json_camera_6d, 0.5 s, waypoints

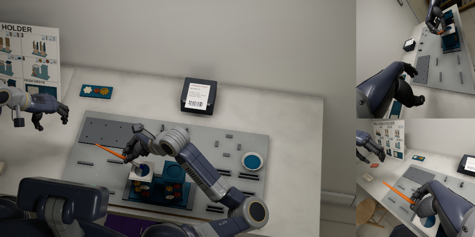R -159 123 1684, -61 65 44, -9 -61 78, 3, tips 16 37 124, 24 55 126, 6 54 124, -10 42 57, -20 38 53. L -402 16 1721, 2 58 82, -91 35 -23, 60, tips 14 -9 124, 24 -84 125, 6 -84 125, -10 -40 66, -21 -39 60. Base. Camera 1621, -2 -58 -81
{"right": {"position": [-0.159, 0.123, 1.684], "rotation": [-0.784, -0.441, -0.437, -0.092, -0.614, 0.784], "gripper": 0.003, "thumb": [0.016, 0.037, 0.124], "index": [0.024, 0.055, 0.126], "middle": [0.006, 0.054, 0.124], "ring": [-0.010, 0.042, 0.057], "little": [-0.020, 0.038, 0.053]}, "left": {"position": [-0.402, 0.016, 1.721], "rotation": [0.419, 0.736, -0.531, -0.908, 0.352, -0.228], "gripper": 0.060, "thumb": [0.014, -0.009, 0.124], "index": [0.024, -0.084, 0.125], "middle": [0.006, -0.084, 0.125], "ring": [-0.010, -0.040, 0.066], "little": [-0.021, -0.039, 0.060]}, "base": [0.000, 0.000, 0.000]}

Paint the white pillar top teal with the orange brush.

{"right": {"position": [-0.165, 0.141, 1.672], "rotation": [-0.783, -0.441, -0.439, -0.092, -0.616, 0.782], "gripper": 0.000, "thumb": [0.021, 0.078, 0.100], "index": [0.019, 0.034, 0.116], "middle": [0.005, 0.037, 0.114], "ring": [-0.011, 0.042, 0.056], "little": [-0.019, 0.038, 0.054]}, "left": {"position": [-0.402, 0.016, 1.721], "rotation": [0.419, 0.736, -0.532, -0.908, 0.352, -0.228], "gripper": 0.060, "thumb": [0.015, -0.009, 0.124], "index": [0.025, -0.083, 0.126], "middle": [0.006, -0.084, 0.125], "ring": [-0.010, -0.041, 0.065], "little": [-0.021, -0.039, 0.060]}, "base": [0.000, 0.000, 0.000]}
